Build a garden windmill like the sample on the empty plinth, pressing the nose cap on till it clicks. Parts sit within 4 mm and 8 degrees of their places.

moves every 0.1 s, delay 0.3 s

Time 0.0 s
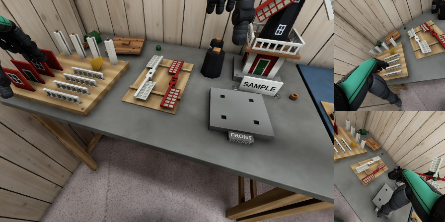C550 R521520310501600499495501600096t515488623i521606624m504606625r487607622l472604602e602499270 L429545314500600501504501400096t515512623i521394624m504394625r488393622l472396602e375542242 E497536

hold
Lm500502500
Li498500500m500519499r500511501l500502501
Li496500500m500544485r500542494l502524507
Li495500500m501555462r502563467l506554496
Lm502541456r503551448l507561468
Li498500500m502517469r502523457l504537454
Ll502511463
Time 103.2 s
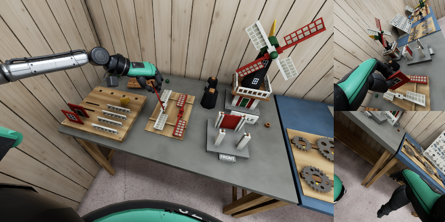C550 R615666222500600500529500596096t515488623i521606624m504606625r487607622l472604602e541587167 L488595360527595513409530470001t515460624i524445625m506445625r490458556l478458551e390543294 E517549

L554500486504514497500
L554501486504514497500
L554503486503515497500
L553505486503514496500
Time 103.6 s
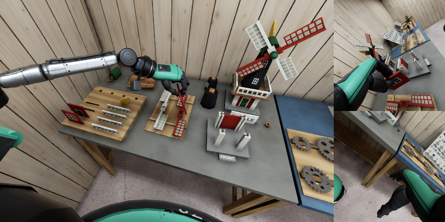C550 R615666222500600500529500596096t515488623i521606624m504606625r487607622l472604602e541587167 L514594353535593511407536495001t515460624i524445625m506445625r490458556l478458551e402549305 E517549

L551507487504513496500
L542511489503509498500e536511510
L531514492502505499500e528508506
L517516496e516508501
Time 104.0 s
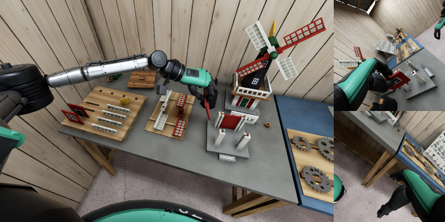C550 R615666222500600500529500596096t515488623i521606624m504606625r487607622l472604602e541587167 L537596347541591507410540516001t515460624i524445625m506445625r490458556l478458551e419555313 E517549

L507516498e508509498
L501510500e502505499
hold
hold
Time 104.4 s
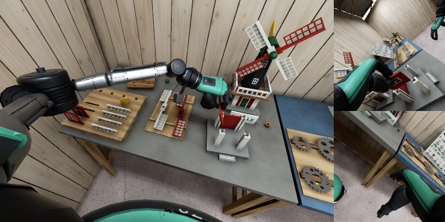C550 R615666222500600500529500596096t515488623i521606624m504606625r487607622l472604602e541587167 L548602345542590506411540523001t515460624i524445625m506445625r490458556l478458551e431560316 E517549

hold
L500500500500501499500
L499501500500501498500
L499502500499501497500
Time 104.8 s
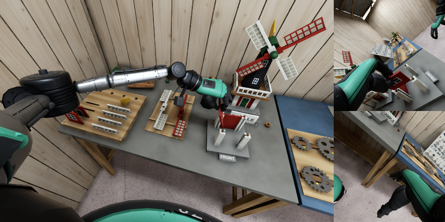C550 R615666222500600500529500596096t515488623i521606624m504606625r487607622l472604602e541587167 L549604344543590507411540523001t515460624i524445625m506445625r490458556l478458551e432561316 E517549

L499502500499501497500
L500502500499502498500
L500501501500502498500
L500502500
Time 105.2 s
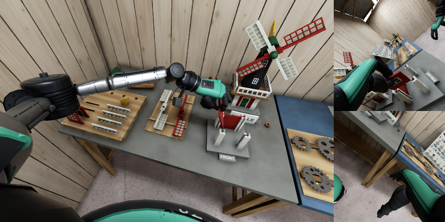C550 R615666222500600500529500596096t515488623i521606624m504606625r487607622l472604602e541587167 L549604344545589505413543524001t515460624i524445625m506445625r490458556l478458551e431563315 E517549

L500503500
L500503500
L499504499
L499503499501501500500
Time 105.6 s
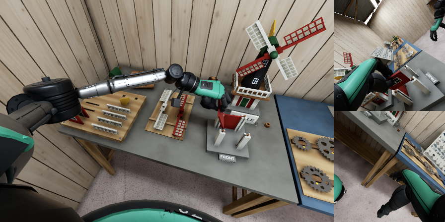C550 R615666222500600500529500596096t515488623i521606624m504606625r487607622l472604602e541587167 L549605344547588504414545526001t515460624i524445625m506445625r490458556l478458551e432565314 E517549

L498502499501503499500
L498501498
L499501497499501500500i498511495m500508496r499499500
L500501501496501502500
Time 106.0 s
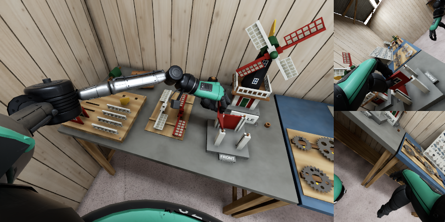C550 R615666222500600500529500596096t515488623i521606624m504606625r487607622l472604602e541587167 L548606344548588505415545527001t515460624i524445625m506445625r490458556l478458551e432566314 E517549

L501502506492501502500
L502503508490500502500
L502503508491499502500
L501501505495498502500
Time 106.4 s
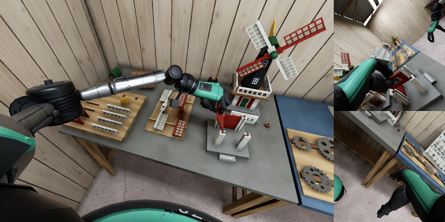C550 R615666222500600500529500596096t515488623i521606624m504606625r487607622l472604602e541587167 L548607344547588500415545527001t515460624i524445625m506445625r490457556l478458551e433566314 E517549

L500500501498497502500
L505498499500498507500
L510497498502499513500
L516497498504500518500e524469515
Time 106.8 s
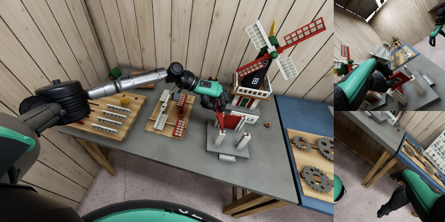C550 R615666222500600500529500596096t515488623i521606624m504606625r487607622l472604602e541587167 L548608346545589491413546520001t515461624i524445624m506445625r489457556l478458551e437567314 E517549

L518498498504500519500e530466514
L519500498504500520500e536471509
L518502498504500519500e537477504
L512504498503500512500
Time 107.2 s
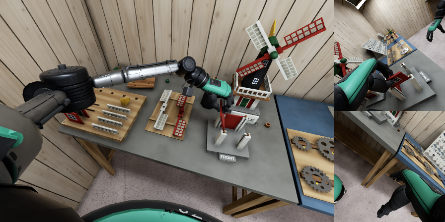C550 R615666222500600500529500596096t515488623i521606624m504606625r487607622l472604602e541587167 L552607346530595494407531520001t515461624i524445624m506445624r489457556l478458551e442559318 E517549

L505504500502500505500
hold
hold
L499502501
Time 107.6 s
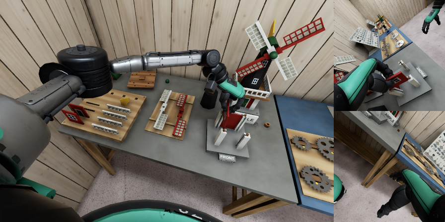C550 R615666223500600500529500596096t515488623i521606624m504606625r487607622l472604602e541587167 L558607345506600499402506521001t515461624i524446624m506445624r489457556l478458551e456549321 E517549

L500501501
L500497501
L500493501
L499491501499500498500
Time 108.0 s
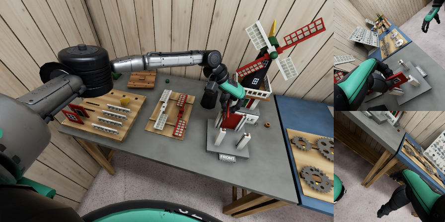C550 R615666223500600500529500596096t515488623i521606624m504606625r487607622l472604602e541587167 L558607345506600500402506521001t515461624i524446624m506445624r489457556l478458551e456549321 E517549

L497493500499500497500
L494496499499500495500
L493498499499500493500
L492500500498500492500
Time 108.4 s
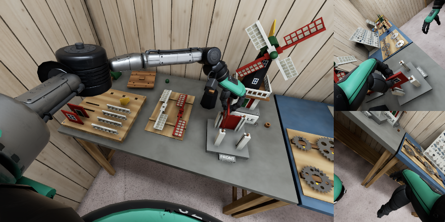C550 R615666222500600500529500596096t515488623i521606624m504606625r487607622l472604602e541587167 L558605345507600499403507521001t515461624i524446624m506445624r489457556l478458551e455548321 E517549

L492501500498500492500
L492500500499500492500
L493500500499500492500
L492500500498500493500
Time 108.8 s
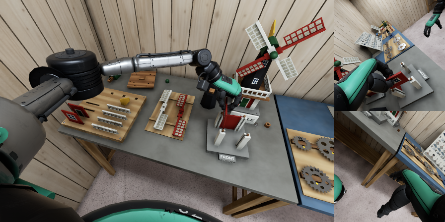C550 R615666222500600500529500596096t515488623i521606624m504606625r487607622l472604602e541587167 L555604345517598497404517521001t515461624i524446624m506445624r489457556l478458551e449551321 E517549

L492500500498500493500
L492500499499500492500
L493501500499500492500
L493501500499500493500
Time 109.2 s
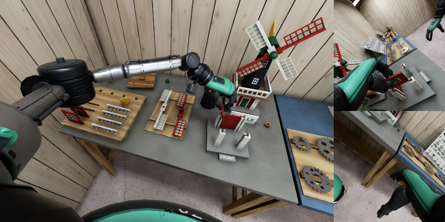C550 R615666222500600500529500596096t515488623i521606624m504606625r487607622l472604602e541587167 L552604345528596496406528520001t515461624i524446624m506445624r489457556l478458551e443556319 E517549

L494500500499500494500
Lt503479492i497509497m500507497
L499500500
hold
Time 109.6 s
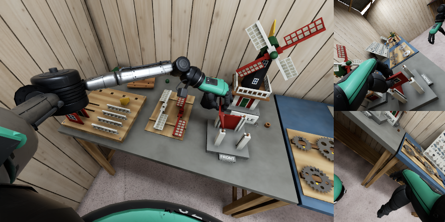C550 R615666222500600500529500596096t515488623i521606624m504606625r487607622l472604602e541587167 L550604345538592495410538520001t515461624i524446624m506445624r489457556l478458551e437561317 E517549

hold
L500500500500501499500
L500501500500501497500
L499502500500500496500
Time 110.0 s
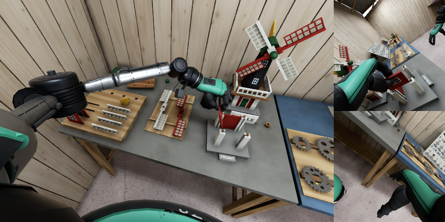C550 R615666222500600500529500596096t515488623i521606624m504606625r487607622l472604602e541587167 L549604345539592494410540520001t515460624i523444625m507444625r489457556l478458551e436562316 E517549

L499502500500500497500
L499501500500501497500
L500502499500501497500
L500503499
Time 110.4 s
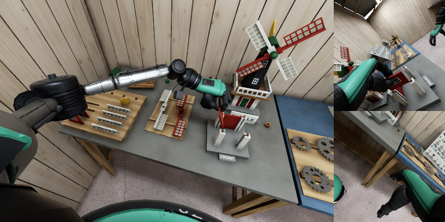C550 R615666222500600500529500596096t515488623i521606624m504606625r487607622l472604602e541587167 L549605345543590494412543520001t515460624i523444625m507444625r489457556l478458551e436564315 E517549

L500502500500500499500
L500503500
L500505500501500500500
L499504499501502500500e501499501
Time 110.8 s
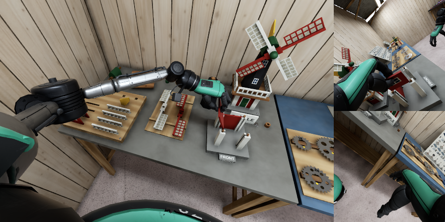C550 R615666222500600500529500596096t515488623i521606624m504606625r487607622l472604602e541587167 L549606345546589494414546521001t515460624i523444625m507444625r489457556l478458551e435566314 E517549

L498502499501503500500
L498500498
L499500497499501500500
L500501501496501501500
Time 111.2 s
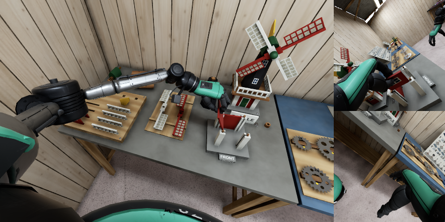C550 R615666222500600500529500596096t515488623i521606624m504606625r487607622l472604602e541587167 L549607345546589494414546523001t515460624i523444625m507444625r489457556l478458551e435566314 E517549

L501503506492501502500
L502504508490500502500
L502503507491499502500
L501502504494498502500t502481492i498511496m499509496
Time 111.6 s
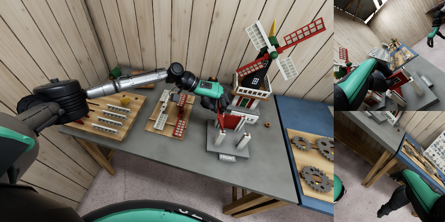C550 R615666222500600500529500596096t515488623i521606624m504606625r487607622l472604602e541587167 L549608345545589490414546523001t516460624i523444625m507444625r489457556l478458551e436566315 E517549

L500501502498497502500
L504499500501498507500
L510497499503499513500
L516497498503500517500
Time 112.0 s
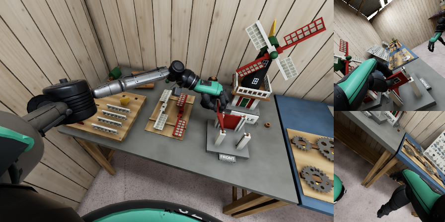C550 R615666222500600500529500596096t515488623i521606624m504606625r487607622l472604602e541587167 L549609346543588480413546517001t515460624i523444625m507444625r489457556l478458551e441567315 E517549

L518498498504500519500e528470511
L519500497504500520500
L518502497504500519500
L511503498503500513500
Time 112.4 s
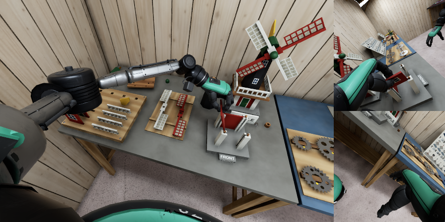C550 R615666222500600500529500596096t515488623i521606624m504606625r487607622l472604602e541587167 L553608346526595484406529516001t515460624i523445625m507444625r489457556l478458551e446560318 E517549

L505500500
L500499501
hold
hold
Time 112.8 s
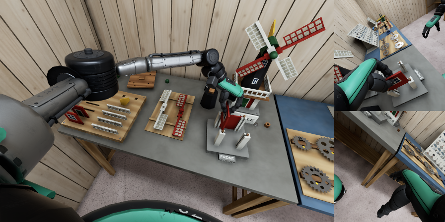C550 R615666222500600500529500596096t515488623i521606624m504606625r487607622l472604602e541587167 L558608345504599488402506517001t515460624i523445625m507444625r489457556l478458551e459551320 E517549

hold
L501507500
L501516500500500501500
L500523500
